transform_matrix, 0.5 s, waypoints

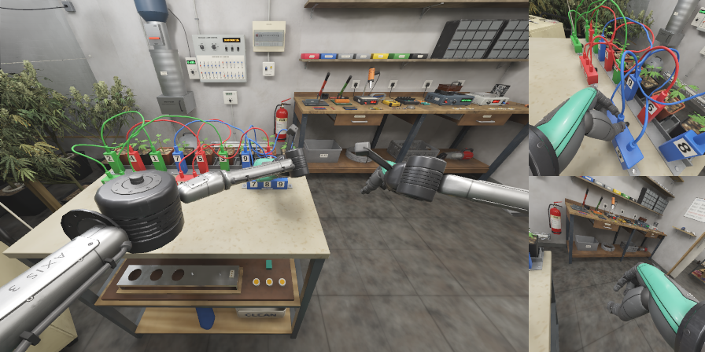R 549 -302 128, 40 10 -91, 71 -66 24, 12, tips 15 28 124, 15 67 126, 6 43 74, -10 40 66, -21 39 59. L 697 -15 85, 69 -16 -70, -18 -98 5, 1, tips 16 -36 124, 16 -59 126, 7 -45 62, -10 -44 56, -22 -41 51. Base. Head 0 28. Camera 148 -1 451, 81 0 -58, 0 -100 0
right matrix: 0.574 0.713 0.402 0.549 0.747 -0.657 0.101 -0.302 0.337 0.243 -0.910 0.128; gripper: 0.012; thumb: 0.015 0.028 0.124; index: 0.015 0.067 0.126; middle: 0.006 0.043 0.074; ring: -0.010 0.040 0.066; little: -0.021 0.039 0.059
left matrix: 0.699 -0.183 0.691 0.697 -0.097 -0.982 -0.163 -0.015 0.708 0.047 -0.705 0.085; gripper: 0.001; thumb: 0.016 -0.036 0.124; index: 0.016 -0.059 0.126; middle: 0.007 -0.045 0.062; ring: -0.010 -0.044 0.056; little: -0.022 -0.041 0.051
base: 0.000 0.000 0.000
head: -0.001 0.492

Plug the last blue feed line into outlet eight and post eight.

right matrix: 0.573 0.714 0.403 0.549 0.747 -0.657 0.101 -0.301 0.336 0.243 -0.910 0.128; index: 0.015 0.066 0.126
left matrix: 0.697 -0.185 0.693 0.699 -0.095 -0.982 -0.166 -0.014 0.711 0.049 -0.702 0.081; gripper: 0.000; thumb: 0.018 -0.051 0.119; index: 0.019 -0.043 0.121; ring: -0.010 -0.043 0.056; little: -0.021 -0.041 0.052
